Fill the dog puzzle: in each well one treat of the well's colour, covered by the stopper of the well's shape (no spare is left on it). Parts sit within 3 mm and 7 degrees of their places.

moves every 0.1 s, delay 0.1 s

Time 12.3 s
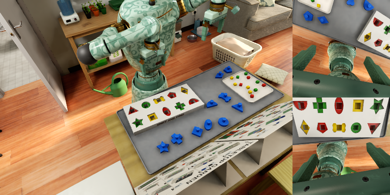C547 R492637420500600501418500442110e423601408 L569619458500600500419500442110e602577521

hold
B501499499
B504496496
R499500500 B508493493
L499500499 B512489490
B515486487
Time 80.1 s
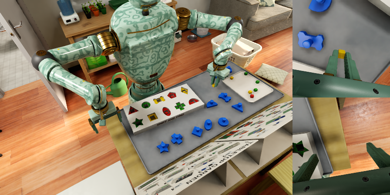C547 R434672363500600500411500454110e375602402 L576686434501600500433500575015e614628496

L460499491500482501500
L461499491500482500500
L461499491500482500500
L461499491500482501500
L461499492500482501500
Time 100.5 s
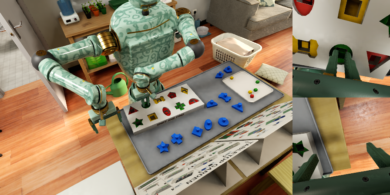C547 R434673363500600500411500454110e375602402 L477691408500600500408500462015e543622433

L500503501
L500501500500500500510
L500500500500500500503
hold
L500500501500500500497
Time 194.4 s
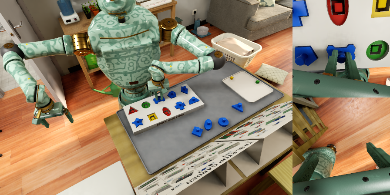C547 R370673370500600500401500484110e327602426 L497688415501600500400501491028e568634425

hold
L500498500
L500490500
L501481500
L506471497
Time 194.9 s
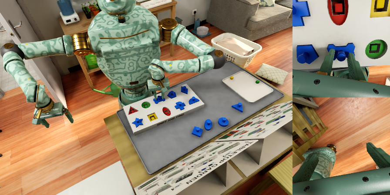C547 R370673370500600500401500483110e327602426 L497684415501600500400501491030e569630424

L513465494500499500500e511475506
L524469489
L534477484
L541487481
L544496480
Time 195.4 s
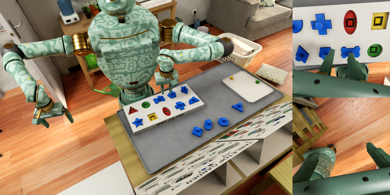C547 R370673370500600500401500483110e327602426 L512670408500600500401500490030e579621434

L544499479
L544500479499499499500
L545500479
L546500479
L544500479
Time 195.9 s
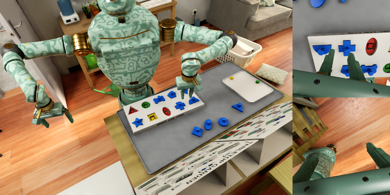C547 R370673370500600500401500484110e327602426 L534670397500600500401500489030e586622446

L544501479
L544502479500499500500
L545503479
L544506479
L543510479
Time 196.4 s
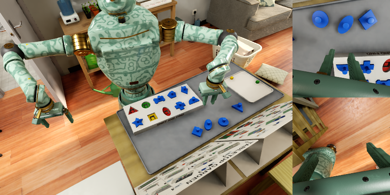C547 R370673370500600500401500483110e327602426 L559671386499600500401499488030e588623452

L539517480499499499500
L534523483
L523527489
L512526493
L505520497
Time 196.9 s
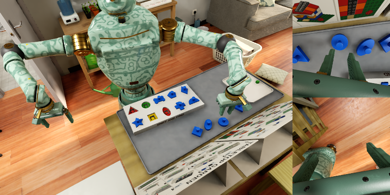C547 R371673370500600500401500483110e327602426 L577683377499600500401499487030e586629449

L501512499
L499506500
hold
hold
hold
L501505500
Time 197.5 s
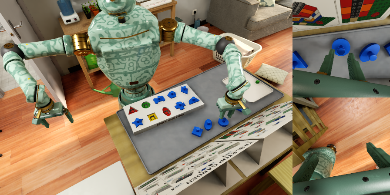C547 R370673370500600500401500483110e327602426 L578687376500600500401500487030e586630449

L501511499
L500516499500500499500
L500516500
L500510501
L500504500
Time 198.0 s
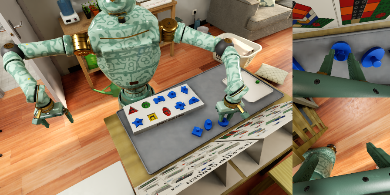C547 R370673370500600500401500483110e327602426 L578693376500600500401500487030e585633448

hold
hold
L500499501500500500470
hold
hold
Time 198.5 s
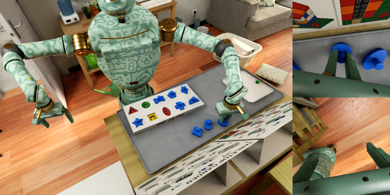C547 R370673370500600500401500484110e327602426 L578694376500600500401500487017e585633448

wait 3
L500490500
L498479501
L489470504
L478466508
L465470511
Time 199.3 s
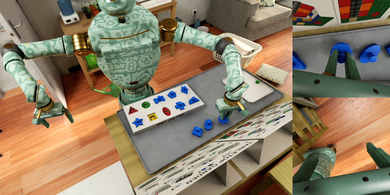C547 R371673370500600500401500484110e327602426 L576686377501600499401500487017e586630449

L456479514
L451487516
L448492517501499501500
L448496517
L448499517
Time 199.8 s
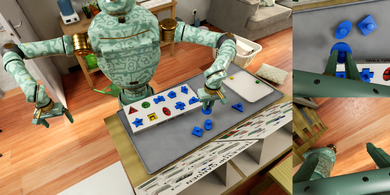C547 R370673370500600500401500484110e327602426 L552676384501600499401501487017e586625448

L447499517
L447499517500499501500
L447500517
L448500517e483503473
L449500517
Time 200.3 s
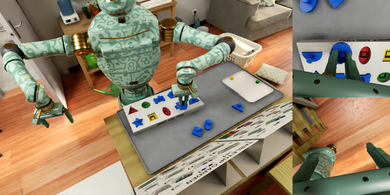C547 R370673370500600500401500483110e327602426 L524675393501600499401501485017e581625438

L448500517501499501500
L448500517
L449501516500500501500
L450504515
L453507516e462506473
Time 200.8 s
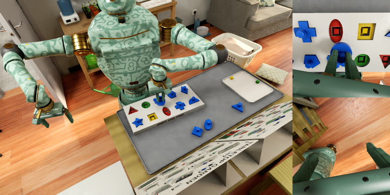C547 R370673370500600500401500483110e327602426 L493676403501600500401501484017e561623416

L462510513500499501500
L472513509
L484513505
L495510502
L500505501
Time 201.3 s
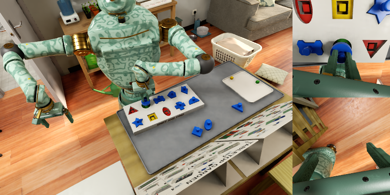C547 R370673370500600500401500483110e327602426 L477683408500600500401500484017e549628410

L500501501
hold
hold
L501502499
L501504497500499500500
